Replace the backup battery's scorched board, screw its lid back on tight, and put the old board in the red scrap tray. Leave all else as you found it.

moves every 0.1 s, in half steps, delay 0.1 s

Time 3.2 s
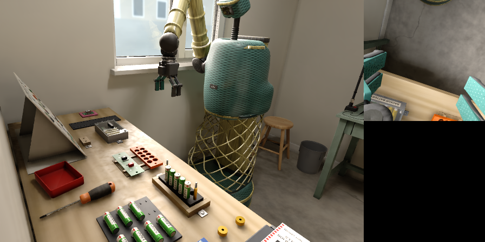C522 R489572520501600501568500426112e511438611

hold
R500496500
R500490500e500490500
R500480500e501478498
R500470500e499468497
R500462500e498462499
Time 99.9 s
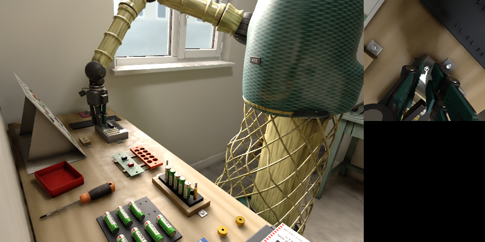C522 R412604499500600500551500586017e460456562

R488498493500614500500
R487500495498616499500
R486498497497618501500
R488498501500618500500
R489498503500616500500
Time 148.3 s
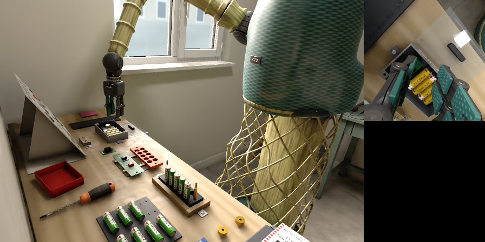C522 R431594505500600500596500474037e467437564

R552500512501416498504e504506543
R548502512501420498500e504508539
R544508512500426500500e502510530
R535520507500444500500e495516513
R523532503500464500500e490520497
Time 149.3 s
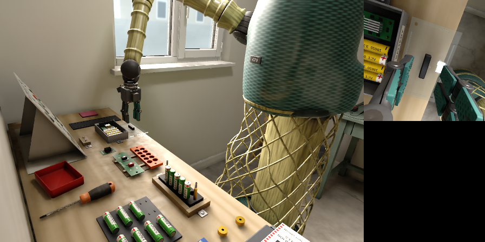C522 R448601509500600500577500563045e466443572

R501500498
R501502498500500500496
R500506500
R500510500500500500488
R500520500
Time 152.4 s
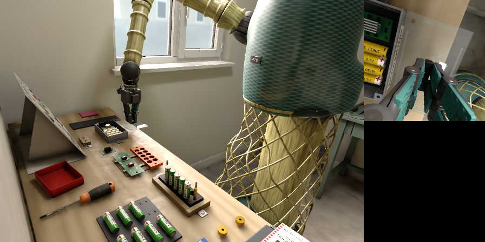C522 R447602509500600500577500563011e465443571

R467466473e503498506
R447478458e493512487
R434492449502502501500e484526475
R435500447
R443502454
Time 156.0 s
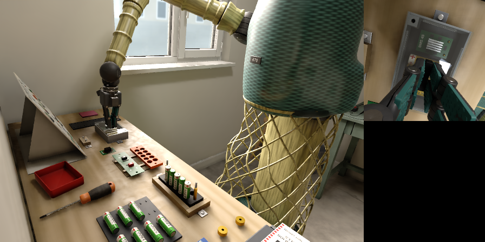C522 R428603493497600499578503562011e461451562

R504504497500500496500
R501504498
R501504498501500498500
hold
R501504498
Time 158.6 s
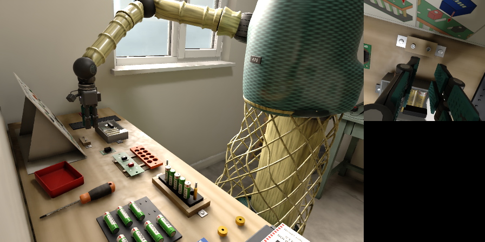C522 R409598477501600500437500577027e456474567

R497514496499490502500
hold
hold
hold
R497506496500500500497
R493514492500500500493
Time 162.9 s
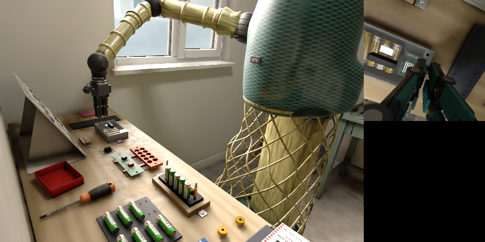C522 R413596505500600500429500570008e462471592

R491522491
R497520494
R499514497
hold
hold
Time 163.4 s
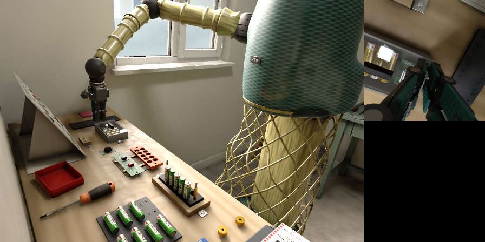C522 R411601503500600500429500570008e461474588

hold
R500500500
R500504500
R501504498
R503504499
hold
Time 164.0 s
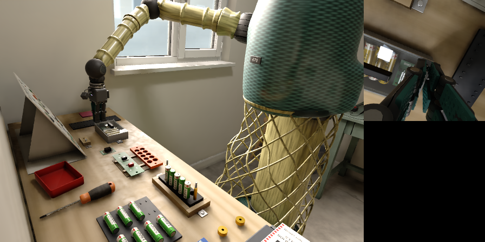C522 R411602503500600500429500570008e460474587

R501504498
R501504498
R500504500
R500502500
R503502499
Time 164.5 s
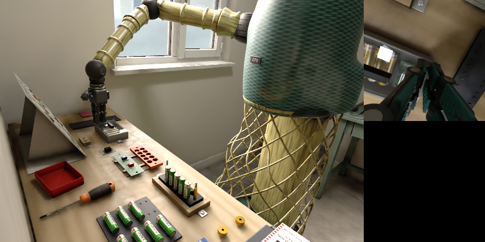C522 R411603503500600500429500570008e460475587

R501502498
R501502498
hold
hold
hold
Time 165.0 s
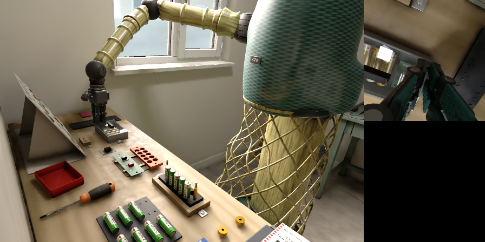C522 R411604503500600500429500571008e460475587

hold
hold
hold
R501498498500506500500e500492496
R506500494498542499500e497448455
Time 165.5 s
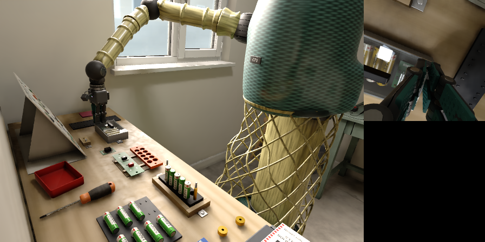C522 R411604503500600500429500571008e460475587

R508500489498582499500e496410414
R508500486500600500500e496428414
R504500484500602500500
R501500485498604499500
R499500486498606499500
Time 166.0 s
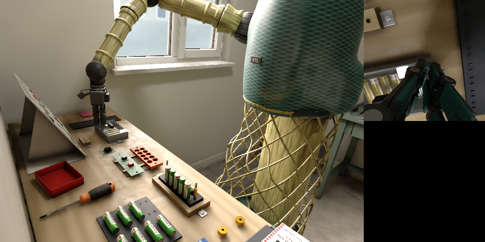C522 R412604501500600500492500600008e460460571

R497500485500606500500e500476448
R496500486500608500500
R493500487497612501500
R490500490497614501500
R489500492500616500500
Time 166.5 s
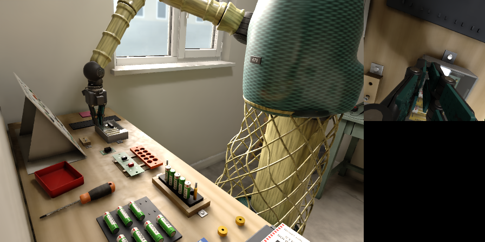C522 R411604498500600500582500557008e460453556

R487500495500618500500
R488500498500618500500e509482441
R488502501500616500500
R491500504499616502500
R492500507499618502500
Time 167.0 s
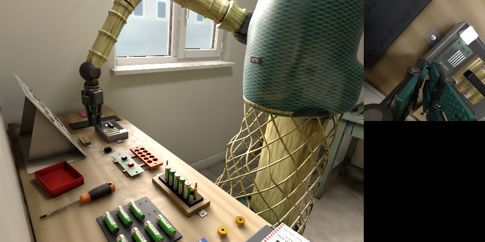C522 R407604498501600500587499451008e462448539

R495502509500618500500
R497502510500618500500
R501502512500618500500
R503502511501618498500
R506500510501616498500
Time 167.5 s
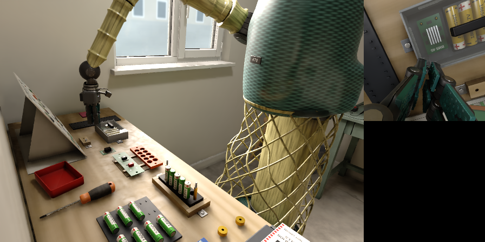C522 R405604501500600499493499400008e466445524

R509500509503616499500
R511498508503618499500e518498440
R515498506500618500500e519500442
R516498504500616500500e523502435
R516496500501616498500
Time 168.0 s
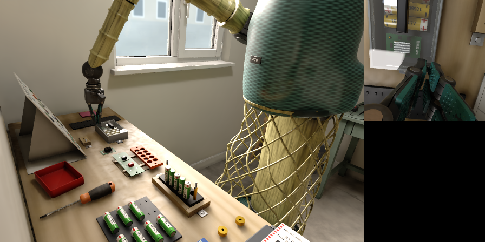C522 R407604504500600499407499463008e471444508

R515496497501606498500
R511496497501562498500
hold
hold
R503496499500490500510
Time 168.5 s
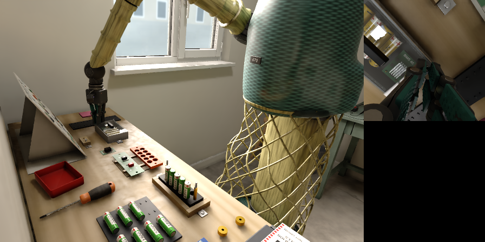C522 R409604504500600500406500535008e476446495

R497496501500448500509
R490496502500404500500
R486498501500386500500
R486500497501382498500
R489498492501382498500
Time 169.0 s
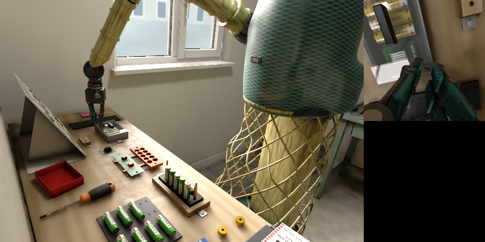C522 R408603504500600500403500475017e472444505

R490498490500384500500
R490498488500384500500
R495500488500384500500
R499500486500384500500
R501498485500382500500e483508566
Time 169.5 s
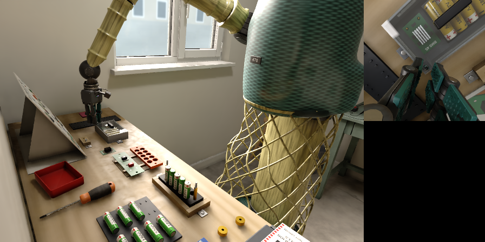C522 R405603501500600500481500402017e467444521

R506498485500382500500
R507500488500384500500
R510500490500384500500
R512498490500384500500
R514498494500384500500
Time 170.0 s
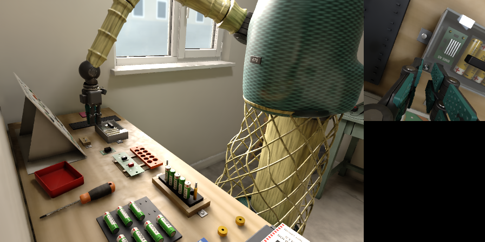C522 R407603498500600500580500440017e463447537

R514500499500384500500
R513500500500382500500e491522568
R514500503502384501500e493524569
R514500508500386500500e495526565
R511500508500388500500e497526562
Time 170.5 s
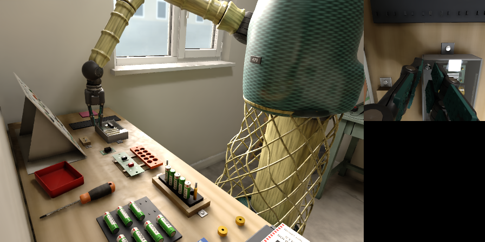C522 R410603497500600500589500546017e460452554

R509500509500390500500e497528557
R506502510500392500500e499526554
R504502514502396501500e499528549
R502500513502398501500e500530547
R499500511500398500500e501530546
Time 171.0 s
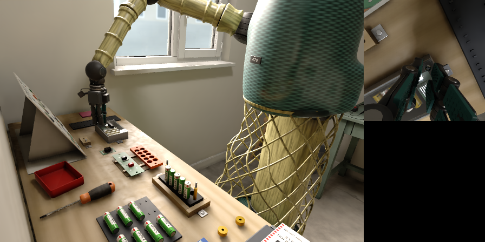C522 R412604500500600500504500600017e460459569

R497502510500398500500e501556566
R495502509502408501500e503582583
R495502509500446500500e504560556
Re503518520
hold
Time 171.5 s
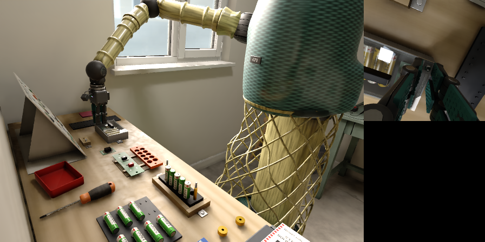C522 R411604503500600500429500571017e460473586

hold
hold
hold
R499500502
hold
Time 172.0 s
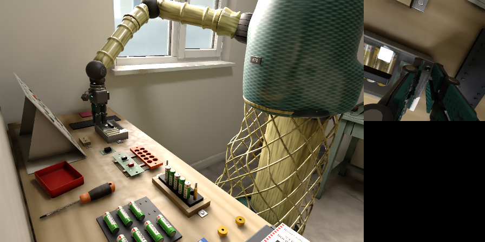C522 R411604503500600499429501571017e460474586

hold
hold
R503500499500506500483
R506500494500542500500e494456452
R506500489500582500500e495432429
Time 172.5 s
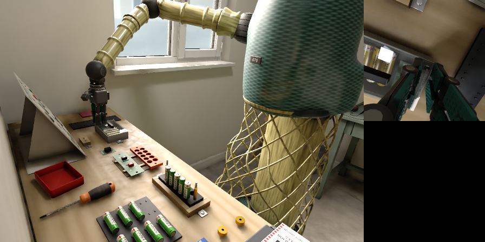C522 R411604503500600499431501572016e460473586

R505498487500600500500e497450442
R500498487500602500500e498468456
R500498487500604500500e498472456
R496498486500606500500
R493498487499608502500
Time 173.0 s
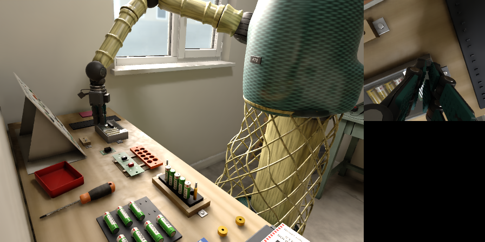C522 R412604500500600500512500599008e459461571

R492498489499610502500
R490498490499610502500
R488500493499614502500e503476447
R487500495500616500500
R487500500500616500500
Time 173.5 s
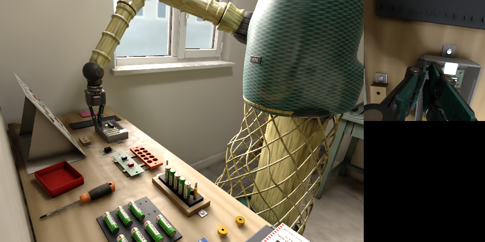C522 R410604497500600500593500538008e460454556

R486498501499618502500
R488500505500618500500
R489500508500616500500
R492500511502616501500
R493500512502618501500e511486440
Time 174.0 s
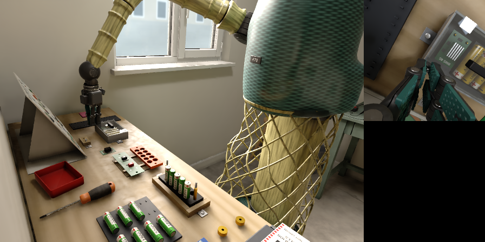C522 R406604498501600499574499433008e462448541

R497500514503618499500e512488443
R501500514501616498500
R504500514500616500500
R507500513503616499500
R510500512503616499500
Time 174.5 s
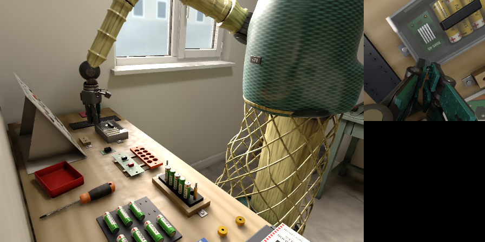C522 R405604502500600499471499404008e465445526

R511500508500616500500
R514500508500618500500
R514500503501618498500
R516500500501616498500
R513500498500604500500e519506442
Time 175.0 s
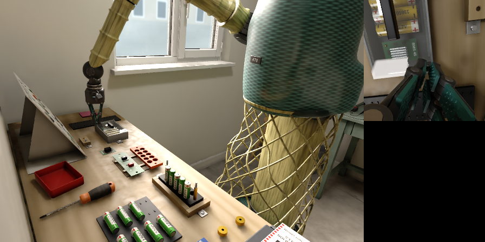C522 R408604504500600499401500485008e471444509

R508500498500562500500e512504468
R503500499500520500500
hold
hold
hold
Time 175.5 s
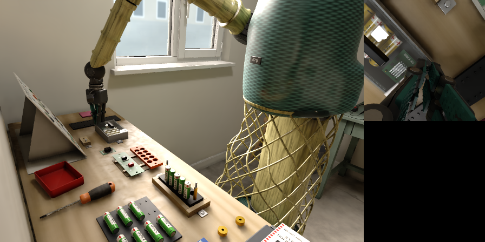C522 R409604504500600500406500534008e474445500

R494500499500450500510
R488500501500400500509
R485498499500382500500
R488500498500382500500
R489500492499382502500e480498568
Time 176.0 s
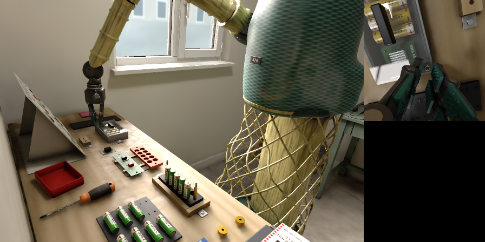C522 R407604504501600500403501476017e471444509

R490500488499382502500e480502567
R492500489500382500500e482508560
R495500488500384500500e485508558
R499500486500384500500e485510558
R501498485502384501500e485512558
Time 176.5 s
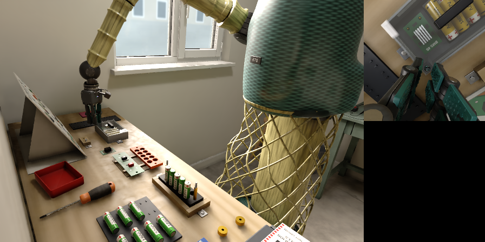C522 R405604501500600500481500402017e465445526

R503498486501384503500e487512559
R507500488500384500500e488516557
R510500490500382500500
R512498490500382500500
R514500494500384500500
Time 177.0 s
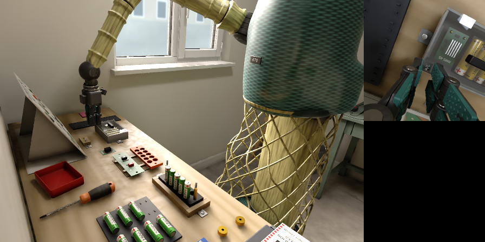C522 R406604498500600500580500440017e462449542

R515500497500384500500
R515500501500384500500
R513500505500384500500e495526565
R512500507502386501500e496528563
R511500508502388501500
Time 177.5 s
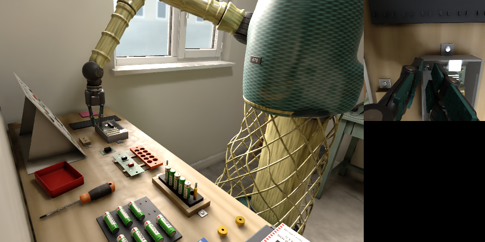C522 R410604497500600500589500546017e460454558

R509500509500390500500
R506500510500392500500
R505500512502394501500e501528548
R502500513502396501500e501530546
R500502513501398498500e501546557
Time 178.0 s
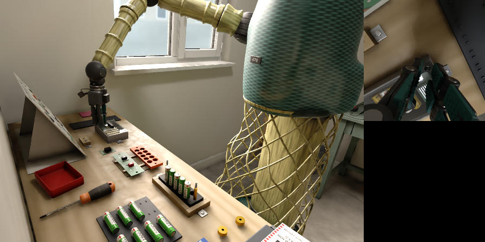C522 R412604500500600500504500600017e459461572

R497502510501396498500e504584586
R494502511500408500500e508598588
R494500511499448502500e507558551
Re502522517
hold
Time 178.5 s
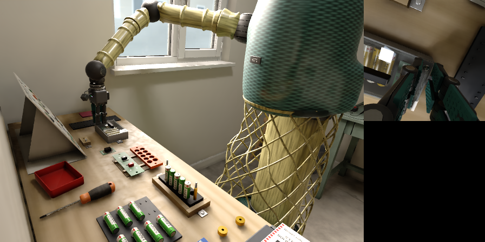C522 R411604503500600500429501571017e461479590

hold
R501502498500508500483e498488487
R506502494500546500500e493446453
R509502487500586500500e491404407
R505500487500602500500e494404397
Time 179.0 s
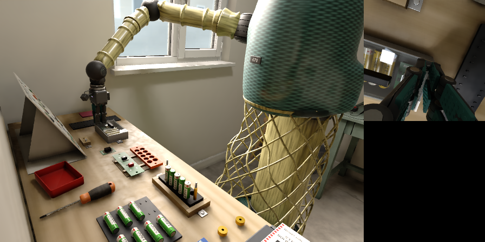C522 R412604503500600499440501580008e460474586

R503500486500604500500e498438422
R500500487500604500500
R498500487497606501500
R495500488499608502500
R492500489500610500500
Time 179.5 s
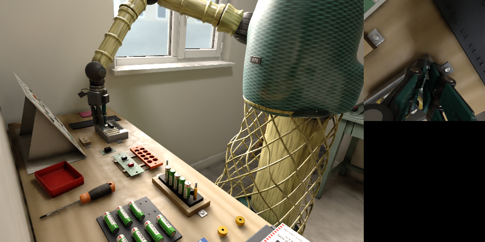C522 R412604499501600500534500594008e460458566

R490500490500612500500e502478445
R489500492499614502500e503478443
R487500495499616502500
R487500500500618500500
R486500501500618500500
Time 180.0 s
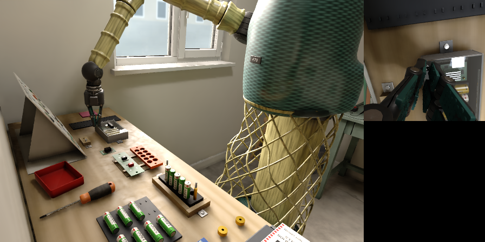C522 R409604497501600500599500514008e460451550

R488500505500618500500
R489500508502616501500
R493500510502616501500
R493500512502618501500
R497500514502618501500
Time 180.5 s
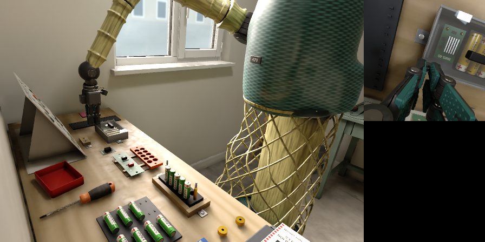C522 R405604499501600499555499417007e463447534

R501500514502618501500e514490444
R504500514500616500500e515492447
R507500513500616500500e516496440
R510500510502618501500e518496437
R513500509503618499500e519498438
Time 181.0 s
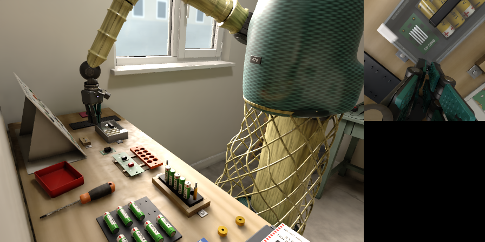C522 R405604503500600499449499414007e467444519

R515502506500616500500e521500434
R516502504500616500500e522504433
R516502500501616498500
R513502498501602498500
R508502498500558500500
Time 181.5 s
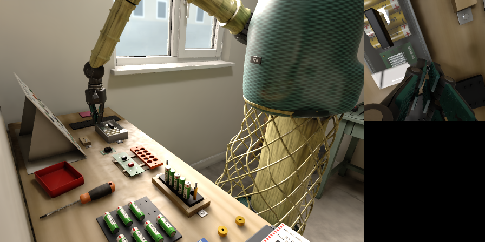C522 R409604504500600500400500509007e473445502

R504502497500518500500
hold
hold
R496502500500448500510
R488500501500398500500
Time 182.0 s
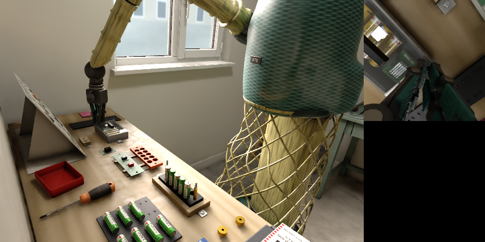C522 R409604504500600500406500535007e475445497

R488500498500382500500
R487502495500380500500
R489502492500380500500
R490500490500382500500
R490500488500382500500
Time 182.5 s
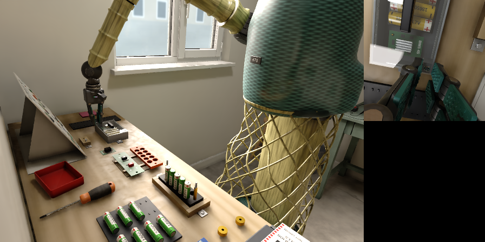C522 R406604503500600500424500436017e469444513

R493500487500382500500
R498500487501384503500e483506561
R501500485499384502500e486506560
R505500487500384500500e486512556
R507500488500384500500e488512557
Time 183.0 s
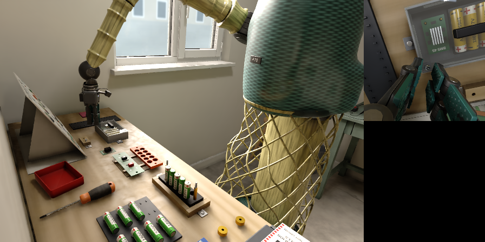C522 R405604500500600500525500403017e464446529

R510500490500382500500e489514560
R514500491500382500500e490514561
R514500494502384501500e490516561
R515500497502384501500e492518562
R516500500500384500500e492522562
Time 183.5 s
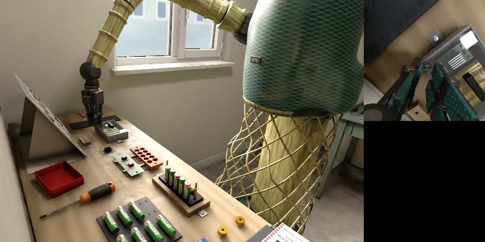C522 R408604497500600500598500481017e461449545

R514500503500384500500e493526564
R512500507500386500500e494528562
R510500510500388500500
R508500511500390500500
R506502510500392500500
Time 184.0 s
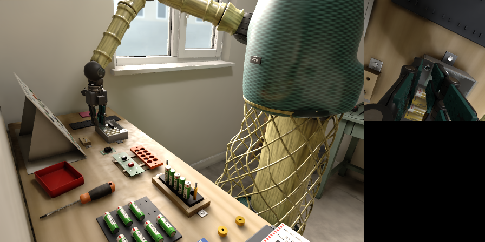C522 R411604498500600500561500579017e460456562

R503502511500394500500e499530549
R501502514502396501500e500530547
R500502513502398501500e502528544
R497502510500398500500e502556564
R495502509502408501500e504582582
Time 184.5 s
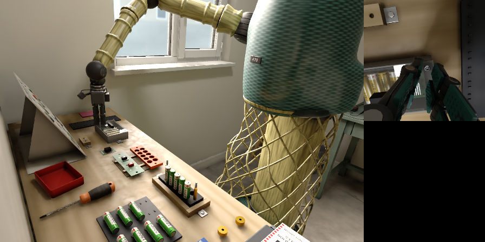C522 R412604502500600500465500594018e460463575

R495502509502446501500e505556555
Re502518517
hold
R502502496
R502502496500510500483e498490490
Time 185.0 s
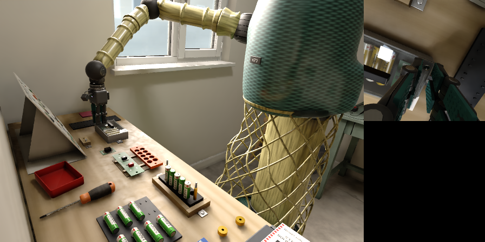C522 R411604503500600500429500570017e460474586

R506502494498548499500e495448450
R506502489499586502500e495432432
R505500487499600502500
R500500487500604500500
R498500487498606499500
